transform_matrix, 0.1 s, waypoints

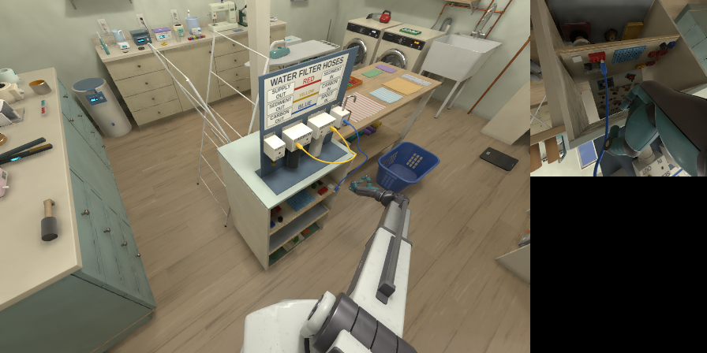R 740 -310 865, 98 14 12, -4 80 -60, 16, tips 17 23 104, 17 72 105, 6 36 87, -8 31 78, -18 32 70. Base. Head 0 49. Camera 32 170 1682, 66 0 -75, 0 -100 0
matrix: 0.182 -0.042 0.982 0.740 -0.580 0.802 0.142 -0.310 -0.794 -0.596 0.121 0.865; gripper: 0.016; thumb: 0.017 0.023 0.104; index: 0.017 0.072 0.105; middle: 0.006 0.036 0.087; ring: -0.008 0.031 0.078; little: -0.018 0.032 0.070
base: 0.000 0.000 0.000
head: 0.000 0.849

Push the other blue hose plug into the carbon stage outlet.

matrix: 0.104 0.001 0.995 0.744 -0.482 0.875 0.050 -0.308 -0.870 -0.485 0.091 0.844
base: 0.000 -0.001 0.000
head: 0.003 0.831
